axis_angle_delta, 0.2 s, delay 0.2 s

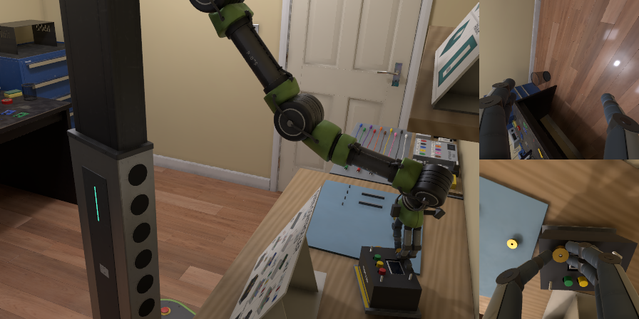R 254 -728 951, 0 0 -100, -70 -71 0, 19, tips 0 -18 145, 12 18 146, -12 18 147. L 217 647 918, 54 41 -74, -62 -40 -67, 126, tips 0 75 145, 12 -74 147, -12 -74 147. Base. Camera -751 -1027 1620, 69 59 -41, 66 -75 3

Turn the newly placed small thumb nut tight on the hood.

right position: 0.0 -0.2 -0.1; rotation: 0.00 0.00 -1.00 54.0; gripper: 0.0; thumb: 0.0 0.7 -0.3; index: 0.0 -0.7 -0.2; middle: 0.0 -0.8 -0.3
left position: 0.0 0.0 0.0; rotation: -0.97 0.26 0.00 0.1
base: 0.0 0.0 0.0
